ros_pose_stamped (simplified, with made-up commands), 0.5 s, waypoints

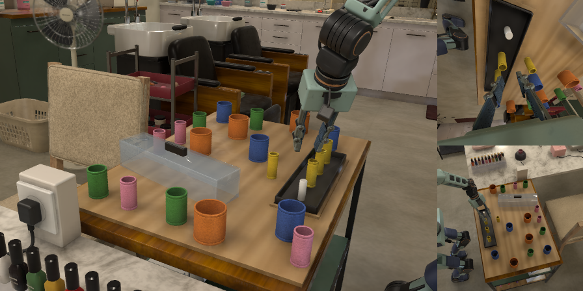R 417 25 116, 23 -40 -89, 87 49 0, 35. Base. Camera 231 885 443, 40 -84 -37, -90 -44 4
pose: {position: {x: 0.4169, y: 0.0249, z: 0.1159}, orientation: {x: 0.492, y: 0.838, z: -0.119, w: 0.204}}
gripper: {position: 0.0352}
base: {forward: 0.0000, left: 0.0000, turn_left: 0.000}

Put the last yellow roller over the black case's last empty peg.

pose: {position: {x: 0.4967, y: 0.0216, z: 0.1094}, orientation: {x: 0.490, y: 0.839, z: -0.120, w: 0.203}}
gripper: {position: 0.0403}
